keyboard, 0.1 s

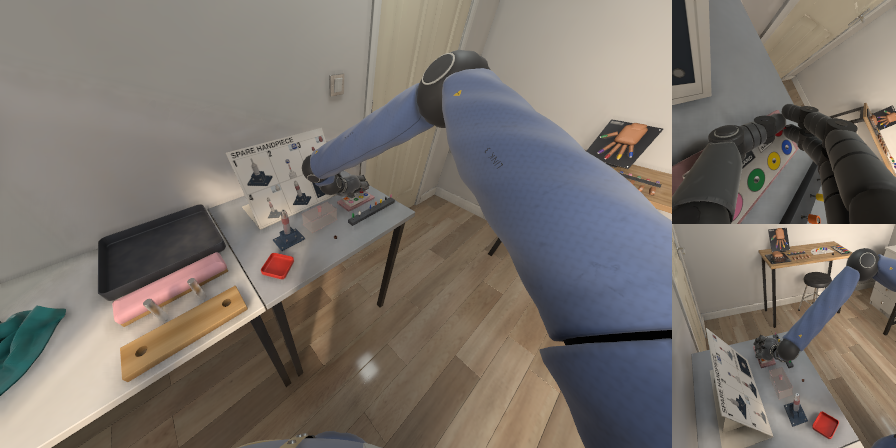R 108 550 880, 49 50 71, 75 -65 -6, 0, tips 0 -9 176, 15 6 177, -15 10 179. Base. Camera 598, 0 66 75, 100 0 0

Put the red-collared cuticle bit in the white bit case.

> r1 thumb 0 -2 0 index 0 2 0 middle 0 2 0
